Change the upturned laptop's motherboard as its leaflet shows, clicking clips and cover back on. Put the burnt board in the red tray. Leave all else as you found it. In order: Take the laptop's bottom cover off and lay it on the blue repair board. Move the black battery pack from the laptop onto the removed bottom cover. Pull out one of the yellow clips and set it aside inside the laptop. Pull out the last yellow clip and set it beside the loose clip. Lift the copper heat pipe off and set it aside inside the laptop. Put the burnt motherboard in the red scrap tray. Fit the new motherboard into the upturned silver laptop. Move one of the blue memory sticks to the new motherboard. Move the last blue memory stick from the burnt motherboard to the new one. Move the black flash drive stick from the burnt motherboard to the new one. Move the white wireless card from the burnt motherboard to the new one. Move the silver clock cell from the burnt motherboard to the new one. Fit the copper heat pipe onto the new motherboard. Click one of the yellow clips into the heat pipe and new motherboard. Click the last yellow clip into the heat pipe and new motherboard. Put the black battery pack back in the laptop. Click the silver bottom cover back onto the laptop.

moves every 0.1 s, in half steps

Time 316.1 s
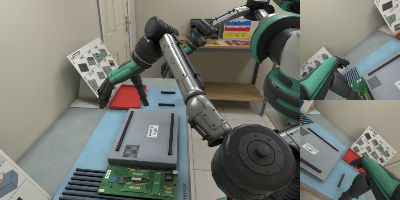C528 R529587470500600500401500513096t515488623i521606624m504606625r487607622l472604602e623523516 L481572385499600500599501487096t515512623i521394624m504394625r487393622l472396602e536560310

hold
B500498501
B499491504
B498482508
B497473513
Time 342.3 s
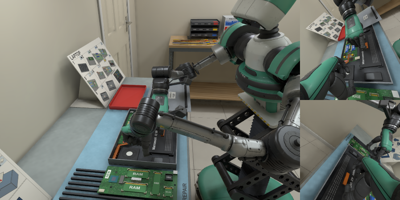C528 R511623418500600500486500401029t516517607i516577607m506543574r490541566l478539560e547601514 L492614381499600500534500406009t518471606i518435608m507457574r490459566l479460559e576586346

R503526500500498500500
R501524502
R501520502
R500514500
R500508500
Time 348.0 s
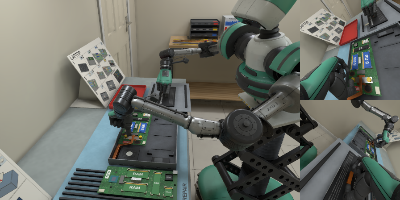C528 R522627500499600500486500401030t515517607i516580607m506544571r490540562l478540557e587587576 L476622414500600500534500406009t518471606i518435608m507457574r490459566l479460559e559587368

Rt501502499i501494499m500500502r500500503l501500502
Rt501499500i500498500m500500502l500500502
Rt501498500i500499500m500500501r500500501
R500502500
R500492500t501497501i500501501
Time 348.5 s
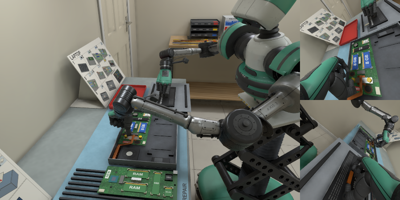C528 R522628500499600500486500401027t516518606i516577607m506544574r490540566l478539560e587587576 L476622415500600500534500406009t518471606i518435608m507457574r490459566l479460559e559587368

R502480499t501499500
R498460494i500499500
R493450485t500502500i500497500
R481452467i500498500
R467462447t500506499i501495499m500500498r500501498l501500498
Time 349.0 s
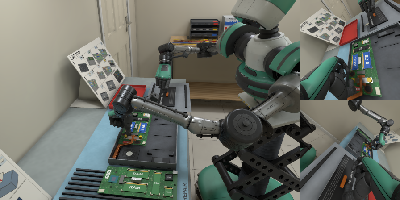C528 R521620498499600500486499401027t517517607i516576608m506544574r490540566l478539560e583588574 L476621415500600500534500406009t518471606i518435608m507457574r490459566l479460559e559587368

R456474430t500505500i500496500m499500500r500501500l501500500
R452486418t500502499i500498499m499500500
R447494409t500505499i501495499m500500498r500500499l500500499
R445498406t500502500i500496500m501500501r500499501l500499500
R442498406i500496501
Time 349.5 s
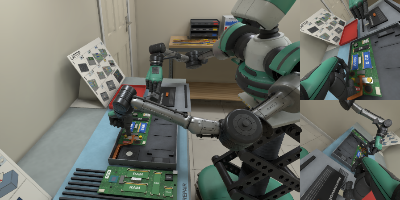C528 R508615476500600500486500401017t516524606i517569607m506544573r490540565l479539559e562597556 L475622415500600500534500406009t518471606i518435608m507457574r490459566l479460559e559587368

R442500406t501502500i500496501m500500502r500500501l500500501
R442500406t501503500i501496500
R443500407t501506500i501495500
R444502412t500503500i500495500
R449510418t500505500i500495500
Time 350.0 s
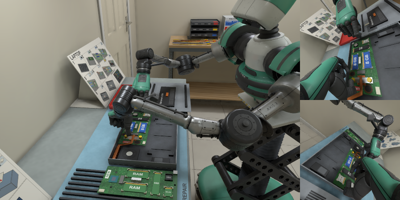C528 R495615454500600500487500401011t517528606i518564608m506543574r490540566l479539560e547596533 L475622415500600500534500406009t518471606i518435608m507457574r490459566l479460559e559587368

R456524430t500507500i500495500
R465536444t500505500i500495500
R475544466t500502500i500497500
R486544483t500501500i500498500
R495540497t500501500
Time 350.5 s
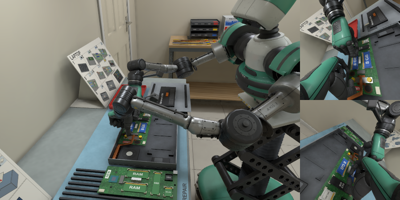C528 R486624439500600500487500401001t517534606i518558608m506543574r490540566l479539560e544596520 L475622414500600500534500406009t518471606i518435608m507457574r490459566l479460559e559587368

R498532501t500501500
R501526502t501503498i501495498m500500498r500500499l500500499
R500522500t500501500i500499500m500500499r500500501l501500500
R501516502t500503499i500497499r500500499l500500499
Rt501507497i501494498m500500498r500500497l500500498
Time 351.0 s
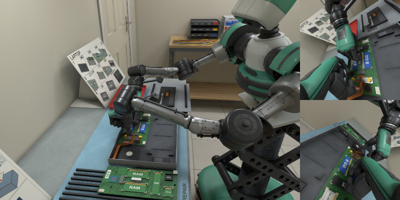C528 R486628439499600499487499401000t518537606i519555606m506543573r490540566l479539559e545598520 L476621414500600500534500406009t518471606i518435608m507457574r490459566l479460559e559587368

Rt500500501i500502502m500500501r500500501l500500501
R501514504503500497500i499503502r500500501l500500501
R501514504i499505503
Ri499505503
L499502498
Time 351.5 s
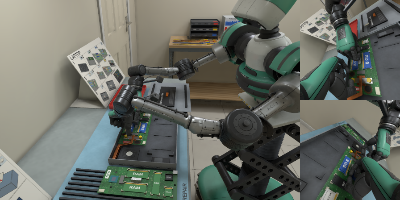C528 R486628439499600499487499401000t518537607i519556606m506543574r490540566l478539560e545598520 L476621415500600500534500406009t518471606i518435608m507457574r490459566l479460559e559587368

Ri499505504 L495510497
L493520495
L493524495500498500500
L493524495
Ri498506504 L495520497
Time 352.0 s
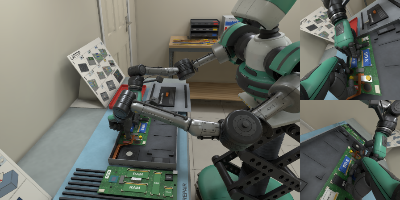C528 R486628439499600499487498401000t518537607i519556607m506543574r490540566l478539560e545598520 L475626414500600500535500406009t518471606i518435608m507457574r490459566l479460559e559588368

L496518498
Ri498506505 L497510500
hold
Ri498507505
Lt500496500i501505500
hold
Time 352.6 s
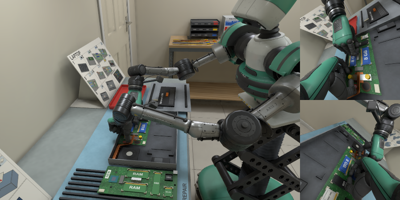C528 R486628439499600499487498401000t518537607i519556608m506543574r490540566l478539560e545598520 L474628414500600499535500406008t518470606i518436608m507457574r490459566l479460559e559589369

Lt500496500
Li500505500
Ri498508505 Lt500498500i500505500
Lt500503500i500505500
Lt500500499i500502499
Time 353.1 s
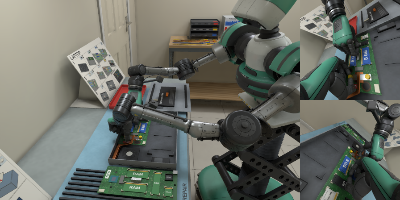C528 R486628439499600499487498401000t518537607i519556608m506543574r490540566l478539560e545598520 L474628414499600500535500406002t518467607i518443608m507457574r490459566l479460559e559589369

Lt501493496i502507495m500500498r500500498l500500498
Lt501486493i502511492m500500497r500500497
Ri498508504 L499502498t501488494m500500497l500500497
Lt501488494i503513492m500500497r500500497
Lt501487494m500500497r500500497l501499498
